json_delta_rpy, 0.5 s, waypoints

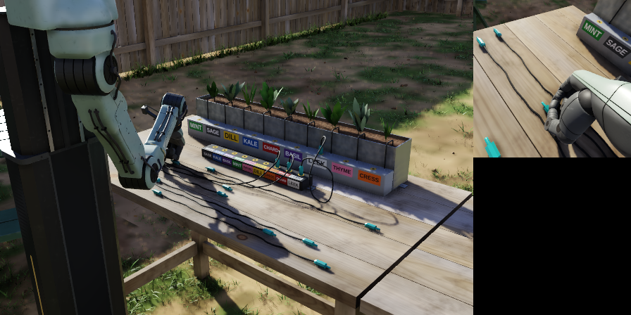R -282 467 9, -13 -43 -89, -41 84 -35, 0, tips 22 46 128, 26 60 130, 8 53 87, -13 48 77. Base. Camera 1139 -640 760, -63 67 -38, 74 67 -3

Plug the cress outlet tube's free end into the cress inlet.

{"arm": {"position": {"x": 0.8, "y": -0.5, "z": -0.4}, "rotation": {"roll": -0.5, "pitch": 0.5, "yaw": 0.0}, "thumb": {"thumb_x": 1.1, "thumb_y": 6.4, "thumb_z": -3.0}, "index": {"index_x": 1.1, "index_y": -5.1, "index_z": -3.0}, "middle": {"middle_x": 0.0, "middle_y": 0.1, "middle_z": -7.7}, "ring": {"ring_x": -0.1, "ring_y": 0.3, "ring_z": -6.1}}, "base": {"forward": 0.1, "left": 0.0, "turn_left": 0.0}}
